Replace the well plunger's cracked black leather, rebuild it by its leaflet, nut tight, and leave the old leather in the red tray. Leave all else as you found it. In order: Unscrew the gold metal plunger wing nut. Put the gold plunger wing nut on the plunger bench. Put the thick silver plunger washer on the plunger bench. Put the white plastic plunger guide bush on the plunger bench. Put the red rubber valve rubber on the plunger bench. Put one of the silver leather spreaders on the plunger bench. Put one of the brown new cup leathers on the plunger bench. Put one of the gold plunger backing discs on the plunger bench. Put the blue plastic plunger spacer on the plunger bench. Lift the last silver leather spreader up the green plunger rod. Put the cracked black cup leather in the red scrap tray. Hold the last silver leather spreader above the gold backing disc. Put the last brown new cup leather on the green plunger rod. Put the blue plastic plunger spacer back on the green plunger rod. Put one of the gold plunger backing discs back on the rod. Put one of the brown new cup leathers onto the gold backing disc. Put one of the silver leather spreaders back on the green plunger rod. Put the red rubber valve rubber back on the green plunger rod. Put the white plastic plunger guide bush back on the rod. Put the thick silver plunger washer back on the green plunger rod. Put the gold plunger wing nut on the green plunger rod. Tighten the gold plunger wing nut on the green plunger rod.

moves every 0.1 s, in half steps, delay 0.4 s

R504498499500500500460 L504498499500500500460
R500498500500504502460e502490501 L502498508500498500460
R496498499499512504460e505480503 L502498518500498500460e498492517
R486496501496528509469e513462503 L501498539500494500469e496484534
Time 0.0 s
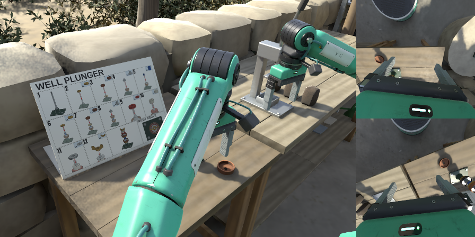C532 R585610449500600500416500445110e668589468 L519606370500600499417499445110e492591291

R478496501493544514500e521446503 L499500564500492500500e494472553
R470494503490558517500e515458501 L498502585500488500500e496466569
R464492503486566518500e506484501 L497498599502486501500e502454576
R462494503484568518500e498510500 L494500604502484501500e507442579
R462492503482568519500e500516500 L495500606502484501500e510454584
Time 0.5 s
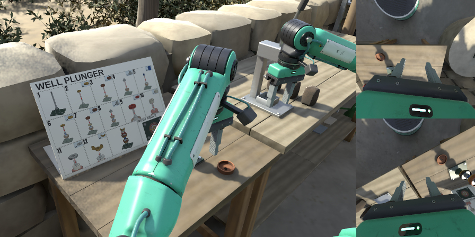C532 R582609449496600499409496458055e670584468 L518607376500600499419499442055e491589294

R463492501479568517500 L495500606502484501500e514476591
R463492501476568518500 L497500606502486500500e519486596
R461492501473566517500 L496500604502486500500
R462494503471564515500 L494502604502484501500
R462492503468564514500 L495502600502484501500
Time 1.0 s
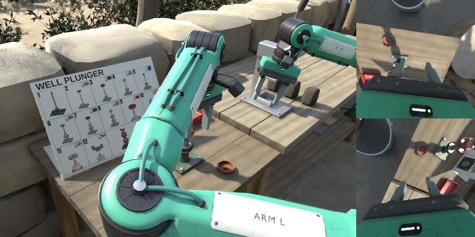C532 R572608450478597493404479519055e672580468 L516608403500600499427499432055e492577314

R463492501466564512500 L497502591500486500500
R465490500466558512500 L498500570500490500500
R467492500466552512500 L501500545502494501500
R473492500471542509500 L501498522
R483494498481528507500
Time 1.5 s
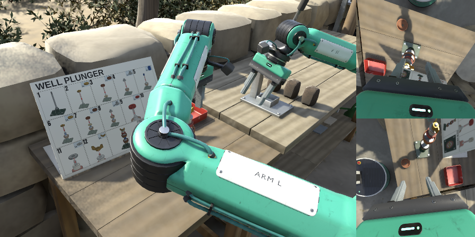C532 R561607451459590487436482575055e671585469 L514608430500600499437500422055e499574338

R493496498490514502500
R500498498 L501498498
hold
R502498500500500502500
hold
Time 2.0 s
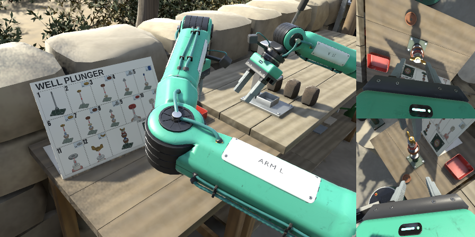C532 R554605451447583484470499595055e670589468 L514608439500600500440500420055e503574349

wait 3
R503498497 L503496497
hold
R503496497
hold
hold
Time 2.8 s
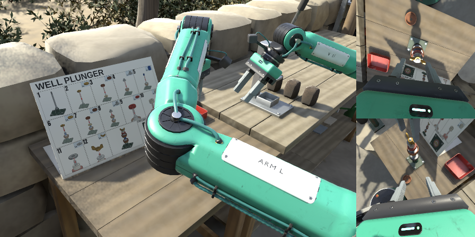C532 R554605451446583484471500596055e670589468 L514608439500600500440500420055e503574348

L500500508
L494504518
L490510533
L487514542
L490522535500500500500e521504536
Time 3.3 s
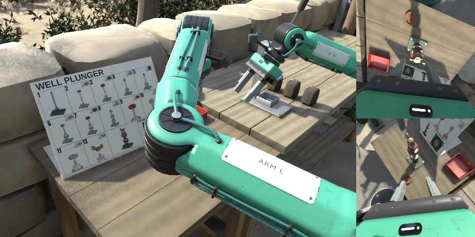C532 R554605451446583484471500596055e671589468 L514608439500600500440500420055e503574348

L494528520
L498528507
L501524498
L507512476
L514500457
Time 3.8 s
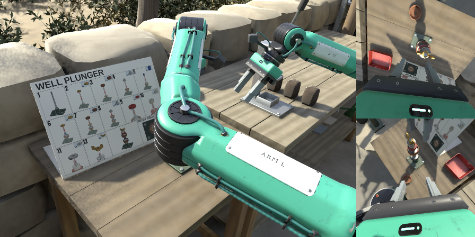C532 R554605451446583484471500596055e671589468 L511612447500600500440500420055e507575355

L526496453
L538496460
L550498476
L550498496e507494511
L543498518e518492533
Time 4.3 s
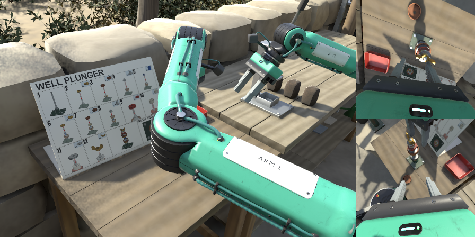C532 R554605451446583484471500596055e671589468 L511617445500600500440500420055e504578352

L526496533
L506496544
L486496545
L469498534
L456498521
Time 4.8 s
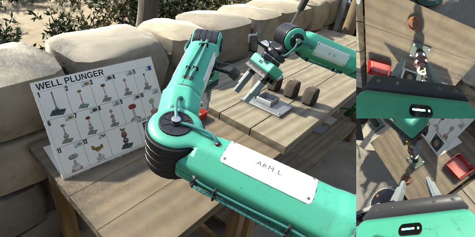C532 R554605451446583484471500596055e671589468 L522617440499600500440500420056e504577350

L453498501
L460498481
L477498462
L495496454
L517496453e480502470
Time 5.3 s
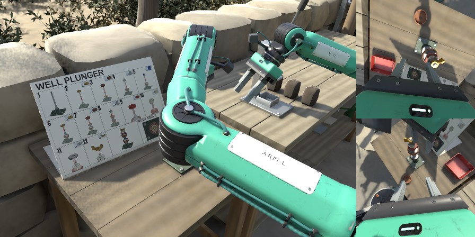C532 R554605451446583484471500596055e671589468 L517617450500600500440500420055e508577358

L537496458e486498477
L550498476e497498495
L552498496
L543496518
L527498535
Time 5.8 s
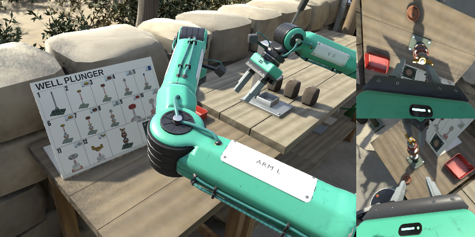C532 R554605451446583484471500596055e671589468 L513616442500600500440500420055e503578350

L506498544
L486498545
L467498535
L456498521
L452498499
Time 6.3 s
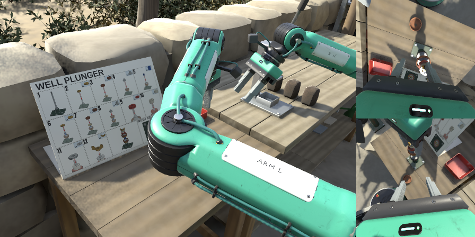C532 R554605451446583484471500596055e671589468 L523616442500600500440500420056e505577352

L460498481
L477498462e481498474
L495498454
L517496453
L535496459
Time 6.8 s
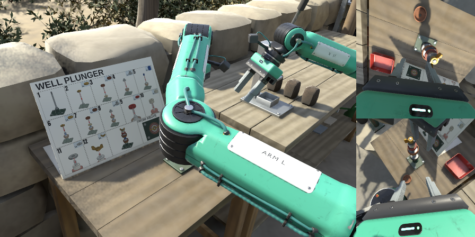C532 R554605451446583484471500596055e671589468 L515616450500600500440500420055e508577358

L550496476
L552498494
L545498516
L528498532
L506498544
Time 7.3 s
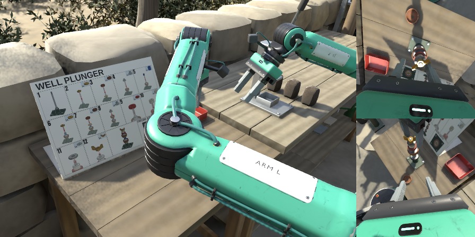C532 R554605451446583484471500596055e671589468 L515616440500600501440500420055e503577348

L488498544
L470498536e522490532
L456498521e513494520
L451498501e501502504
L458498481e491502488
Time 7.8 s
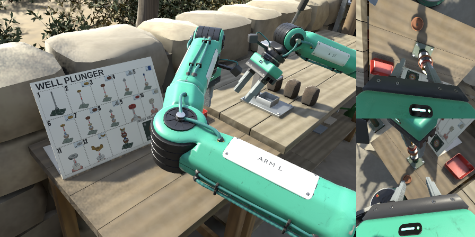C532 R554605451446583484471500596055e671589468 L522616444500600500440500420056e506577354

L477498462500498500500
L495496454
L517496453
L537496458
L550496476
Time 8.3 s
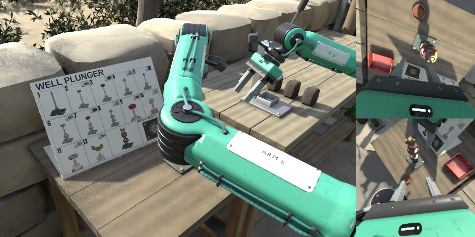C532 R554605451446583484471500596055e671589468 L514616449500600500440500420055e507576356

L552496496
L543498516
L528498532
L508498543
L488498544e526490541
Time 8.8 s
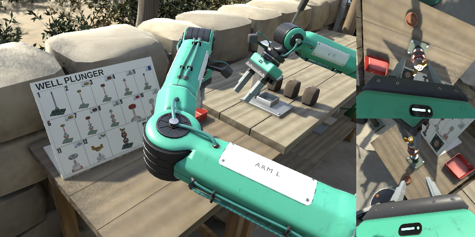C532 R554605451446583484471500596055e671589468 L516616439500600500441500419056e503577348

L468498537
L456498523
L453498501
L460498481
L475496463
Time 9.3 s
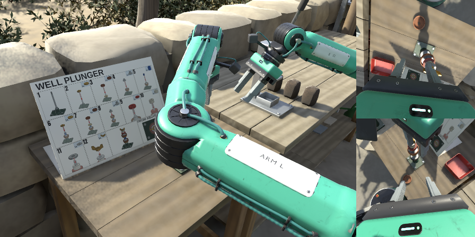C532 R554605451446583484471500596055e671589468 L522616447500600499441499419056e507576356

L493496452
L517496453
L537496458
L548496476
L548498493
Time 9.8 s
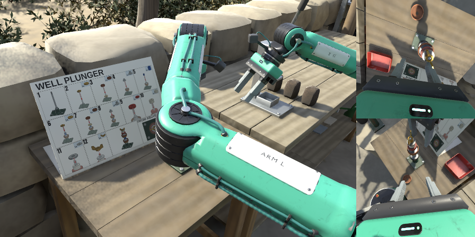C532 R554605451446583484471500596055e671589468 L512616447500600500441500419055e506576355

L527500500
L498500499
L472502494e499494494
L461502491e496498491
L465500492
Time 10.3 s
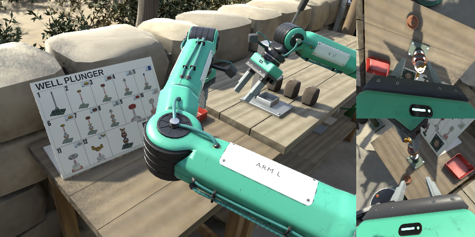C532 R554605451446583484471500596055e671589468 L520615439500600500441500419055e503577349

L478500495
L491500498
hold
hold
L501496498500500502460
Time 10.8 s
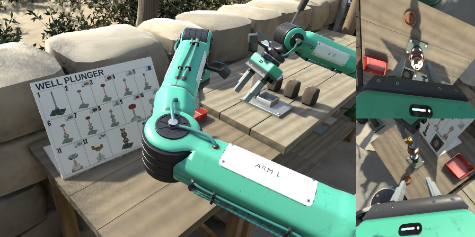C532 R554605451446583484471500596055e671589468 L514616438500600500441500419055e502577347

L501496498500500502460
L501498498500500500462
hold
hold
hold
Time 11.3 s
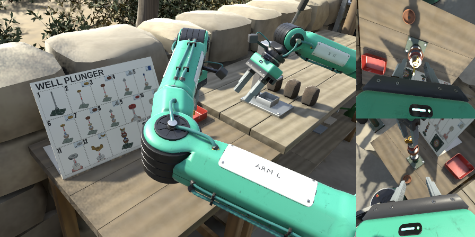C532 R554605451446583484471500596055e671589468 L512616437500600500441500419036e502577346

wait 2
R493500496 L502486500
R479502491 L501470498
R457504484 L498456490
R438506480 L490452478
R422508474 L475468455
R413510472 L461490433e475498438
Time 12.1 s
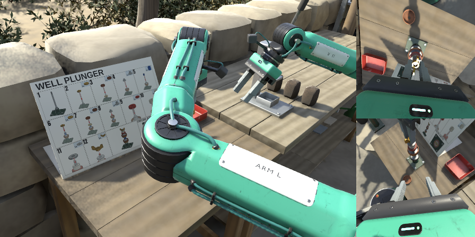C532 R552605450446583484471500596055e670589468 L512615438500600499441500419020e502577347

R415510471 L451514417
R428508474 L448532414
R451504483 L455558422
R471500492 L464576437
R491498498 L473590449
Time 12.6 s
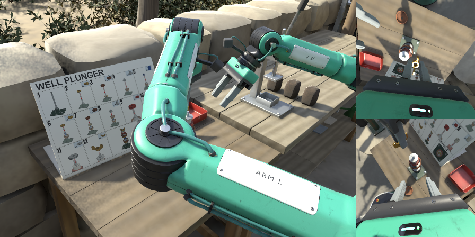C532 R533608445446583483471500596055e654588462 L506608427500600500441500419020e499574339

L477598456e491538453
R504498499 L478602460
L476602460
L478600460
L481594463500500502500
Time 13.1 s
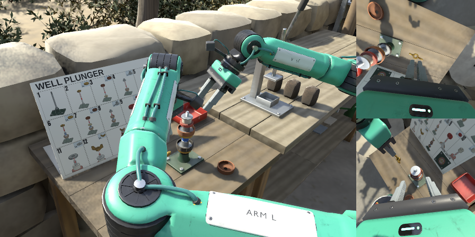C532 R523609442446583484471500596055e642587456 L495627409500600500441500419008e492583318

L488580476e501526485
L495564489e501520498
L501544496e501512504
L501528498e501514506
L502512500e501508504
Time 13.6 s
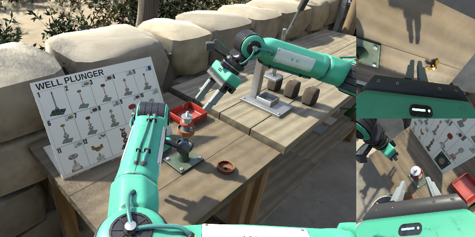C532 R523609441446583484471500596055e642587456 L489654399500600499441500420008e491593307

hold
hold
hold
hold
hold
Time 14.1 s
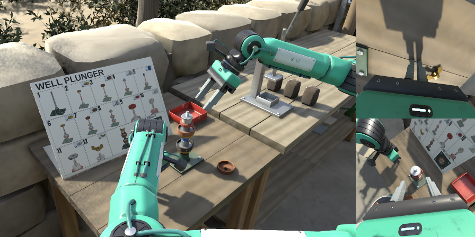C532 R523609442446583484471500596055e642587456 L488663398500600500441500420008e491596306

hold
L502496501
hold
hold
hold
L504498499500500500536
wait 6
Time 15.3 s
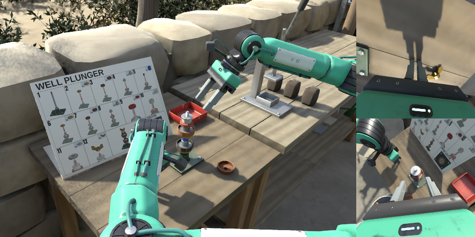C532 R523609442446583484471500596055e642587456 L488663398500600500441500420008e491596306

hold
L500494498500498500518
L497488495500492502500
L494480491501482504500
L488470486501472506500
L481460482499462506500
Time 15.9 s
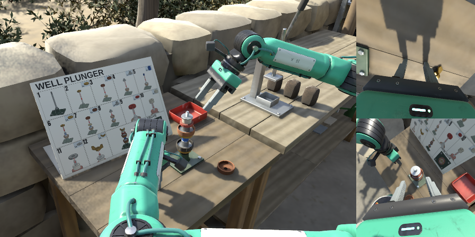C532 R523609442446583484471500596055e642587456 L488663398500600500441500420044e491596306

L476454479500454508500
L474452477502452508500
L476454477504452509500
L478462477504456507500
L481472482502462508500e500484490
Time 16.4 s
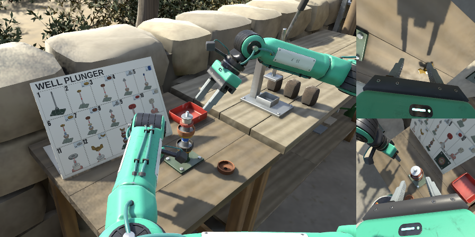C532 R523609442446583484471500596055e642587456 L484656395496600499462498408062e491594303

L487488487501472506500e500488498
L494504493501484504500e500500500
L499516494500492502500
L501522498
L502518500
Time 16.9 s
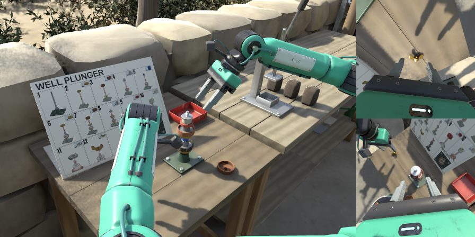C532 R523609441446583484471500596055e642587456 L478647390489599499501499400062e491591298

hold
hold
hold
L502506500
L500514500500498500500
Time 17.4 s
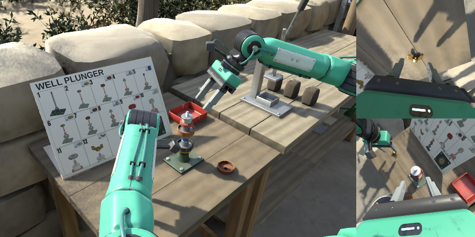C532 R523609442446583484471500596055e642587456 L477651389488599499506500400062e491592297

L498526499
L498532499500496500500
L498532500
L500528500
L500522500
L500516500
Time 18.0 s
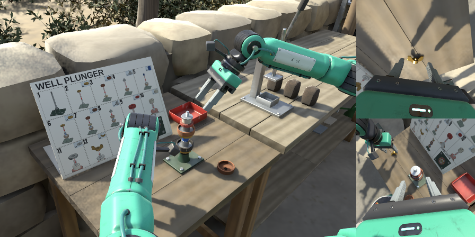C532 R523609442446583484471500596055e642587456 L477655389488599499507500400062e491593297

hold
hold
hold
L502498500500500500474
hold
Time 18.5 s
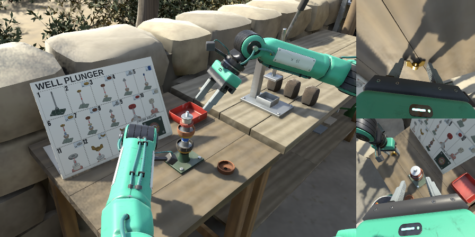C532 R523609442446583484471500596055e642587456 L476663389488599499508500400062e491596298

hold
hold
hold
hold
L504484499
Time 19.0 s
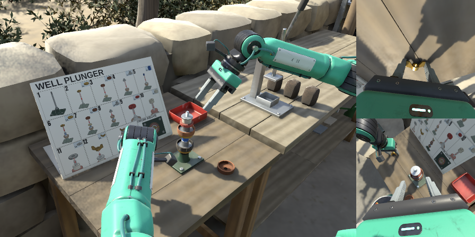C532 R523609442446583484471500596055e642587456 L476663389488599499508500400050e491596298

L504472499502500500500
L506458499
L508454500505498495500
L512460505511492487500
L514472509518486479500
L517484510522482470500e502500481
L519488512527480465500
L520490514528478460500
